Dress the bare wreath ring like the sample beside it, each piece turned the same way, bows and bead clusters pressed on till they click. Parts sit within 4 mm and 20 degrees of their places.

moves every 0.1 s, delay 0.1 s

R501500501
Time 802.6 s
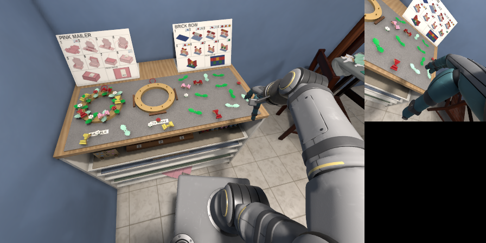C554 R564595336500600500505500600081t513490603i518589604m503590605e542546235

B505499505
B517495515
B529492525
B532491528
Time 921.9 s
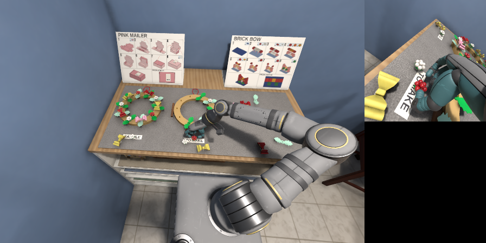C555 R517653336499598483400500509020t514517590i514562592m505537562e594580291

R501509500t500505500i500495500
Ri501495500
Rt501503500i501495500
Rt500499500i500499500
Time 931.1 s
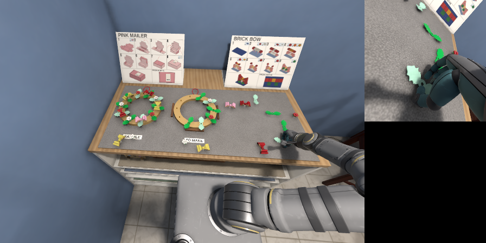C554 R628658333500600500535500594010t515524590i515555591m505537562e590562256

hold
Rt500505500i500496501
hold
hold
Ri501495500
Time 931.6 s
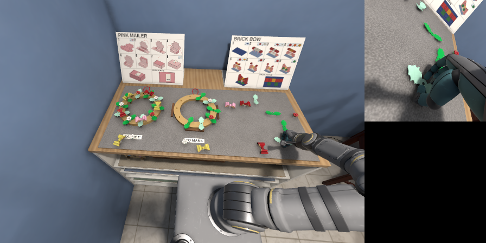C554 R628659333501600500535499593006t515527590i515553592m505537562e590562256

Rt500499499i501498499
Rt500500498i501497498m500500497
hold
Rt500503499i500497499
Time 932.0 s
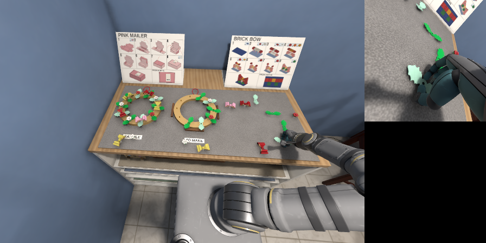C554 R628659333501600500536500593006t515526590i515552591m505537562e590562256

Rm500500497
hold
Rt501503499m500500497
R500501500
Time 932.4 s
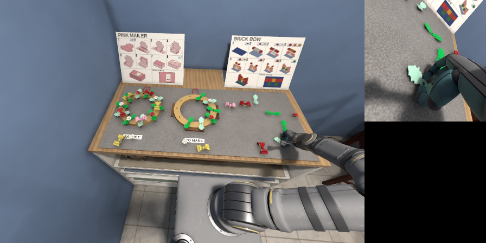C554 R628659333500600500535500594006t514526590i515552591m505537557e590562256

R499499500
R497487501
R492474504500498500500
R475462511500496500500
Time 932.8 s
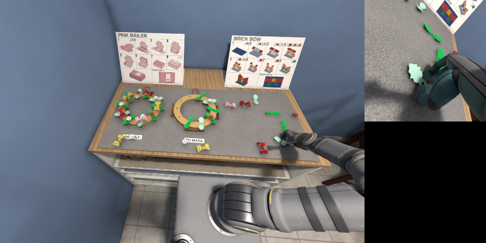C555 R627657333500600500536500593006t515526590i515552591m505537556e590561256

R455460519500493500500
R436469526500491500500
R424481530500490501500
R419491531500489501500
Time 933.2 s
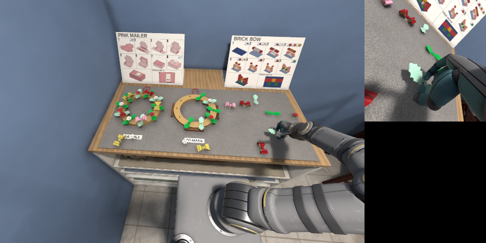C554 R613646339501600500529499596006t515526590i515552591m505537556e582554256

R416497530500489501500
R415499529500489500500
R415500528500489500500
R415500527500489500500
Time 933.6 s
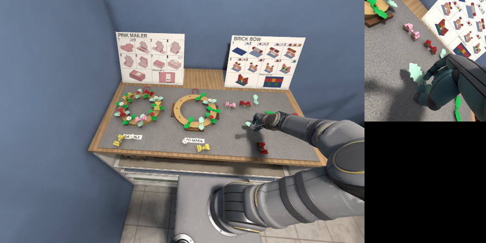C555 R587644348501600500517500599006t515526590i515552591m505537556e571548263

R416501526500489501500
R418500524500489501500
R421500521500490501500
R423499520500490500500e468498520
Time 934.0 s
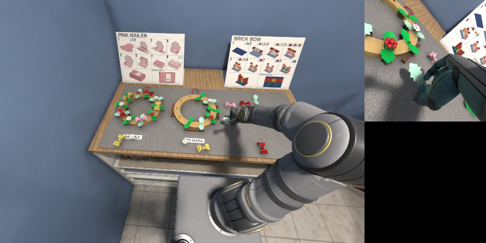C555 R561645356500600500505500600006t515526590i515552591m505537556e559545272

R424499518500490500500e470500518
R423499518500490500500e472502518
R419500517500490500500e471504519
R415500516501489500500
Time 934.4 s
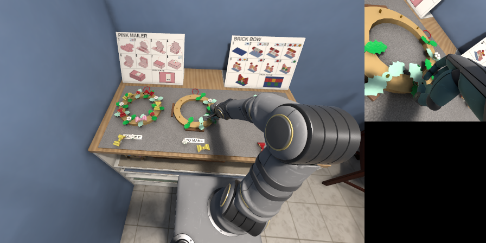C555 R537645362500600499495501600006t515526590i515552591m505537556e549544278

R412500516501489500500
R416501514501489501500
R425502512500491501500
R442504509500493501500
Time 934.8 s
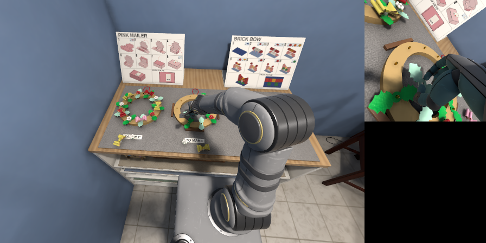C555 R510645366500600500483500599006t515526590i515552591m505537556e540547285

R464503505
hold
R495500501
hold
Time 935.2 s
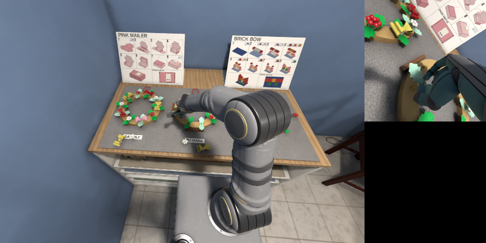C555 R499646368500600500479500598006t515526590i515552591m505537556e535549289

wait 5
R502499500
hold
hold
hold
R501504501500495500500
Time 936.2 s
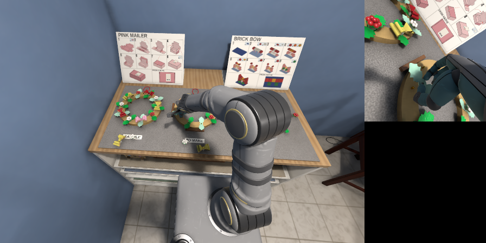C555 R499646368500600500479500598006t515526590i515552591m505537556e535549289

R501507501500490500500
R502511501500487500500
R502511501500486500500
R502512500500490500500
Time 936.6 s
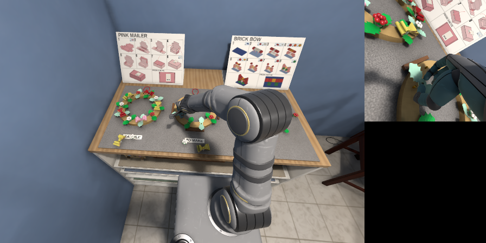C555 R499648368500600500469500595006t515526590i515552591m505537556e537550291

R501511500
R500510500
R500510500
R501509500
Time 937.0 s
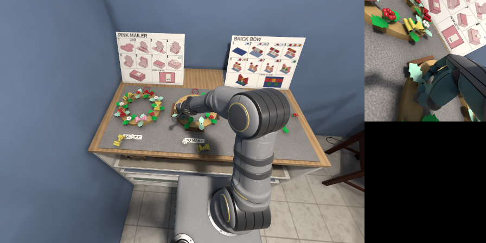C555 R499652368500600500463500593006t515526590i515552591m505537556e538552294

R501507500
R501505500
hold
hold
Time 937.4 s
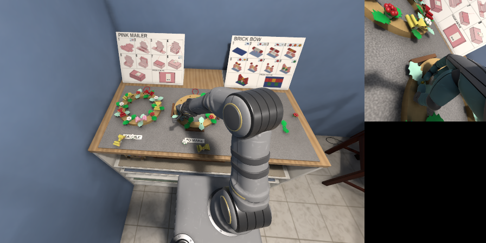C555 R499654368500600500463500593005t515526590i515551591m505537556e536552294

hold
hold
Rt500501500i500499500
Rt499500500i500499500
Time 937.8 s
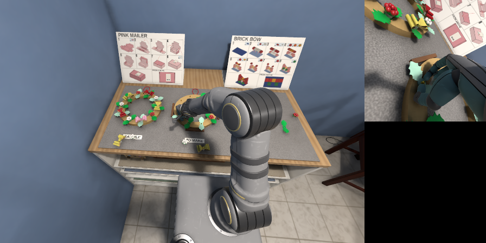C555 R499654368500600500463500593005t515526590i515551591m505537556e535552295

Rt500499500i500501500
Rt500498500i500502500
Rt500498500i500503500
Ri500503500m500500503
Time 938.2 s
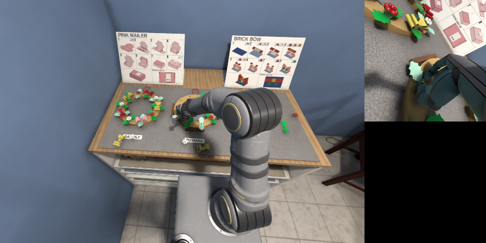C555 R499654368500600500463500593007t515525590i515552591m505537556e535552295

Rm500500505
Rm500500505
Rt500499500
Rm500500502
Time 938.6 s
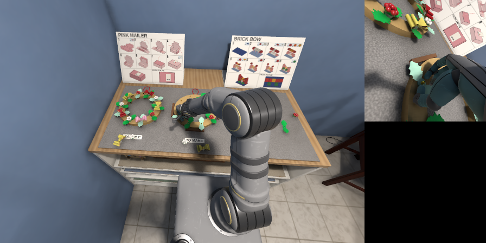C555 R499654368500600500463500593009t515524590i515555591m505537561e535552295

R499493500500499500500
R497483499500498500500
R486473493500494500500i500501500
R468470484500488500500
R449474475500482500500
